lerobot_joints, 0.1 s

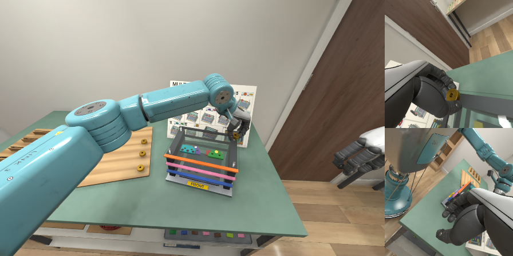R joints 89 83 -62 103 128 -93 -65, 383 -369 231, 0 0 -100, -3 100 0, 26, tips 16 26 125, 24 67 126, 6 68 126. L joints 97 0 -81 70 75 -61 14, 553 -129 168, 1 0 -100, -55 83 0, 22, tips 17 -27 124, 25 -64 125, 6 -64 125. Torso joints 262. Base. Head 4 39. Camera 171 6 507, 77 6 -63, 7 -100 0
{"right_j1.pos": 89.3, "right_j2.pos": 82.9, "right_j3.pos": -62.4, "right_j4.pos": 102.8, "right_j5.pos": 127.7, "right_j6.pos": -93.4, "right_j7.pos": -65.2, "right_grip.pos": 28, "right_thumb_x.pos": 15.5, "right_thumb_y.pos": 25.9, "right_thumb_z.pos": 124.6, "right_index_x.pos": 23.8, "right_index_y.pos": 67.0, "right_index_z.pos": 125.6, "right_middle_x.pos": 6.0, "right_middle_y.pos": 67.7, "right_middle_z.pos": 125.8, "left_j1.pos": 96.7, "left_j2.pos": 0.3, "left_j3.pos": -81.1, "left_j4.pos": 69.9, "left_j5.pos": 75.5, "left_j6.pos": -61.2, "left_j7.pos": 14.0, "left_grip.pos": 23, "left_thumb_x.pos": 16.8, "left_thumb_y.pos": -26.6, "left_thumb_z.pos": 124.1, "left_index_x.pos": 24.6, "left_index_y.pos": -63.9, "left_index_z.pos": 125.2, "left_middle_x.pos": 6.3, "left_middle_y.pos": -63.5, "left_middle_z.pos": 125.2, "t1.pos": 262.1, "forward.pos": 0.0, "left.pos": 0.0, "turn_left.pos": 0.0, "pan.pos": 4.1, "tilt.pos": 39.4}

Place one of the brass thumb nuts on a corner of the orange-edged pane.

{"right_j1.pos": 89.3, "right_j2.pos": 82.8, "right_j3.pos": -62.4, "right_j4.pos": 102.8, "right_j5.pos": 127.7, "right_j6.pos": -93.4, "right_j7.pos": -65.1, "right_grip.pos": 28, "right_thumb_x.pos": 15.6, "right_thumb_y.pos": 25.9, "right_thumb_z.pos": 124.6, "right_index_x.pos": 23.7, "right_index_y.pos": 66.9, "right_index_z.pos": 125.5, "right_middle_x.pos": 6.0, "right_middle_y.pos": 67.6, "right_middle_z.pos": 125.8, "left_j1.pos": 96.5, "left_j2.pos": 0.2, "left_j3.pos": -81.2, "left_j4.pos": 69.7, "left_j5.pos": 75.4, "left_j6.pos": -61.1, "left_j7.pos": 14.0, "left_grip.pos": 22, "left_thumb_x.pos": 17.0, "left_thumb_y.pos": -26.1, "left_thumb_z.pos": 124.2, "left_index_x.pos": 24.6, "left_index_y.pos": -64.1, "left_index_z.pos": 125.3, "left_middle_x.pos": 6.3, "left_middle_y.pos": -63.7, "left_middle_z.pos": 125.2, "t1.pos": 262.1, "forward.pos": 0.0, "left.pos": 0.2, "turn_left.pos": 0.0, "pan.pos": 4.2, "tilt.pos": 39.4}
